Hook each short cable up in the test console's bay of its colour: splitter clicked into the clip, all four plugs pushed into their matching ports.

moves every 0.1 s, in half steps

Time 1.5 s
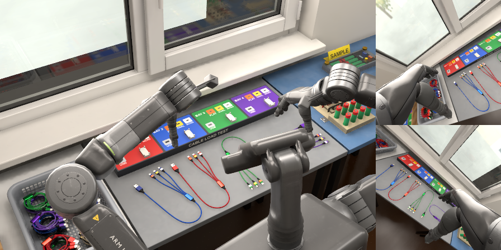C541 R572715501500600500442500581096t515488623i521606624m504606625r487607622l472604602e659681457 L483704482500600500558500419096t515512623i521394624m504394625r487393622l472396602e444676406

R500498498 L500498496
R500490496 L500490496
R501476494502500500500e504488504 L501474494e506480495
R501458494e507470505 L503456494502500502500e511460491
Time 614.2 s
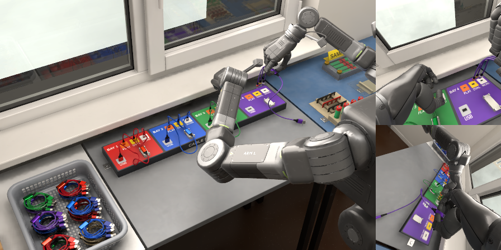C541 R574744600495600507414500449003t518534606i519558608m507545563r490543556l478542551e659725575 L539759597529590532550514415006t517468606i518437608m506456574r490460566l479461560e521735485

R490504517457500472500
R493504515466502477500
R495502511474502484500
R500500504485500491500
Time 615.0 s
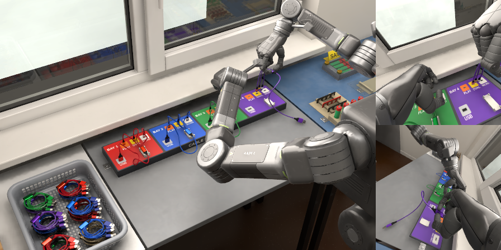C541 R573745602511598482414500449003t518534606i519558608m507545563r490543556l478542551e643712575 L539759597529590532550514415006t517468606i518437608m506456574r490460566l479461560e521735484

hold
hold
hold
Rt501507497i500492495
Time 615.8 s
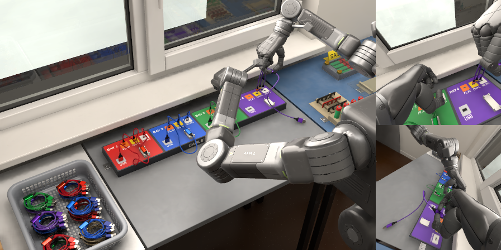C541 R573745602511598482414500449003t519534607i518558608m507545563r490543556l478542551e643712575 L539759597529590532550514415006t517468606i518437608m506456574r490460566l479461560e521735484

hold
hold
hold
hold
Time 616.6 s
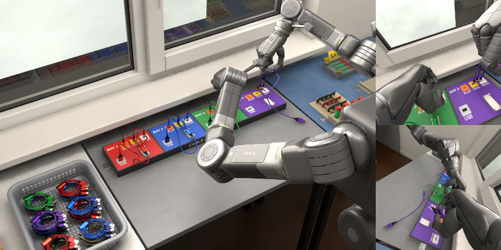C541 R573745602511598482414500449003t519534607i518558608m507545563r490543556l478542551e643712575 L539759597529590532550514415006t517468606i518437608m506456574r490460566l479461560e521735485

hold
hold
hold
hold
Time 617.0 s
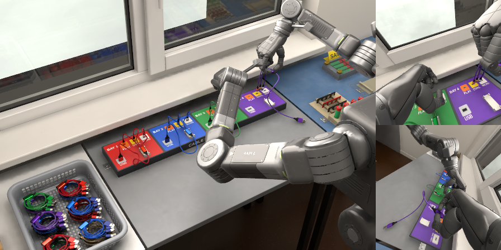C541 R573745602511598482414500449003t519534607i518558608m507545563r490543556l478542551e643712575 L539759597529590532550514415006t517468606i518437608m506456574r490460566l479461560e521735485

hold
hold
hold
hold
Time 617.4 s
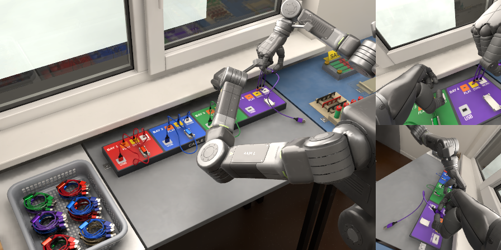C541 R573745602511598482414500449003t519534607i518558608m507545563r490543556l478542551e643712575 L539759597529590532550514415006t517468606i518437608m506456574r490460566l479461560e521735484

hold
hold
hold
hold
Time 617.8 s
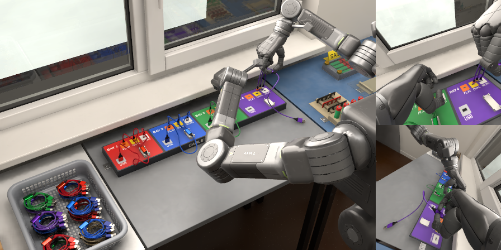C541 R573745602511598482414500449003t519534607i518558608m507545563r490543556l478542551e643712575 L539759597529590532550514415006t517468606i518437608m506456574r490460566l479461560e521735484

R500498496500498500500
R498500496
R498500496500496500500
R498502498500496500500
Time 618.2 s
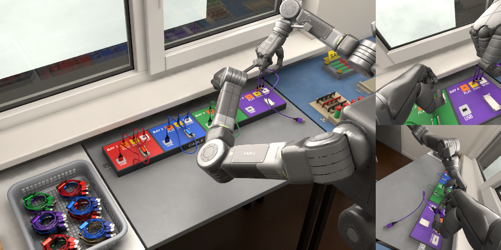C541 R573745602511598482415500447003t519534607i518558608m507545563r490543556l478542551e642711575 L539759597529590532550514415006t517468606i518437608m506456574r490460566l479461560e521735484

R498502496500496500500
R500502496500496500500
hold
R502500498
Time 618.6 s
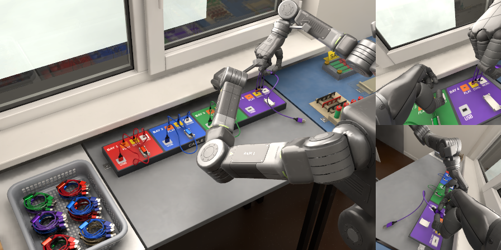C541 R572746602511598482416500445003t519534607i518558608m507545563r490543556l478542551e640711574 L539759597529590532550514415006t517468606i518437608m506456574r490460566l479461560e521735484

R502502498
R502504498
R502504498
R502504498
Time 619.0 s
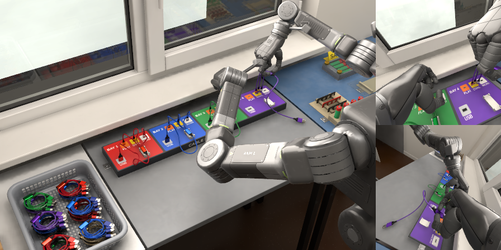C541 R572747602511598482416500445003t519534607i518558608m507545563r490543556l478542551e640711574 L539759597529590532550514415006t517468606i518437608m506456574r490460566l479461560e521735484

R502508498
R502510498
R502510498
R502510498
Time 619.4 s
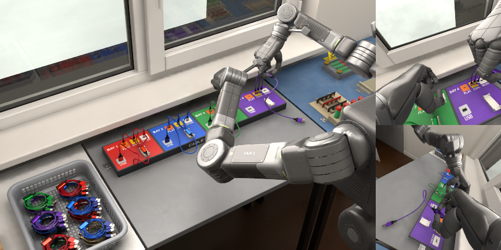C541 R572750602511598482416500445003t519534607i518558608m507545563r490543556l478542551e640712574 L539759597529590532550514415006t517468606i518437608m506456574r490460566l479461560e521735484

hold
R502502498t500508497i502492495
hold
hold
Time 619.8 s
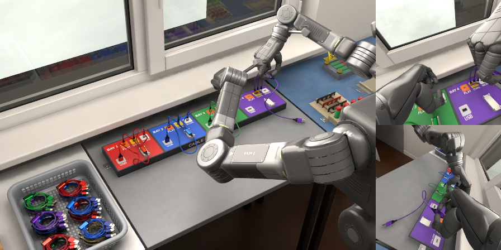C541 R572751602511598482416500445003t519534607i519558607m507545563r490543556l478542551e640712574 L539759597529590532550514415006t517468606i518437608m506456574r490460566l479461560e521735484

hold
hold
hold
hold
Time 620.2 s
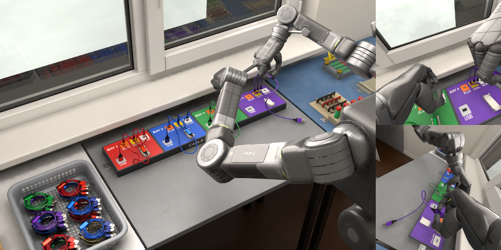C541 R572751602511598482416500445003t519534607i519558608m507545563r490543556l478542551e640712574 L539759597529590532550514415006t517468606i518437608m506456574r490460566l479461560e521735484

R502492498
R502486498
R502484498
R502484498
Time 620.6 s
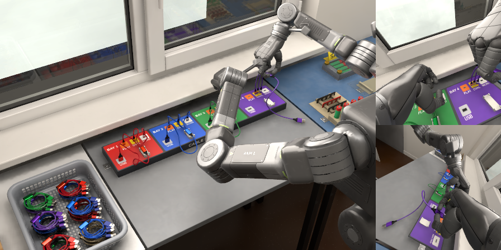C541 R572749602511598483416500445003t519534607i519558608m507545563r490543556l478542551e640712574 L539759597529590532550514415006t517468606i518437608m506456574r490460566l479461560e521735485

R502486498
R502486498
R502490500
R500492502
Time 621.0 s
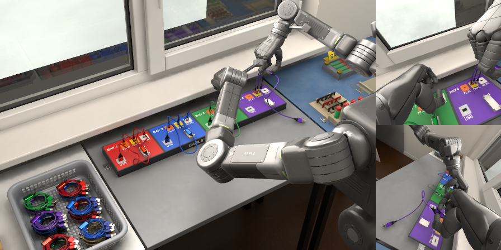C541 R572747602511598482416500445003t519534607i519558608m507545563r490543556l478542551e640711574 L539759597529590532550514415006t517468606i518437608m506456574r490460566l479461560e521735484

hold
R498496500
R500498500
hold
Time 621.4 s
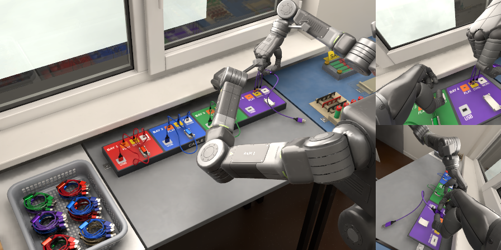C541 R572746603511598482416500445003t519534607i519558608m507545563r490543556l478542551e638709574 L539759597529590532550514415006t517468606i518437608m506456574r490460566l479461560e521735484

hold
hold
hold
hold
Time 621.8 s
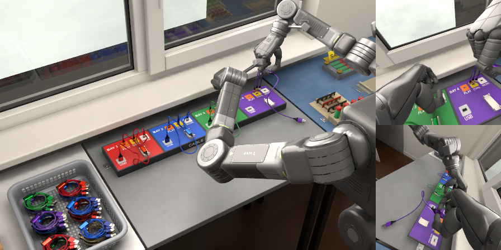C541 R572746603511598482416500445003t519534607i519558608m507545563r490543556l478542551e638709574 L539759597529590532550514415006t517468606i518437608m506456574r490460566l479461560e521735484

R502500498
R504502500
R504502500
R504502498
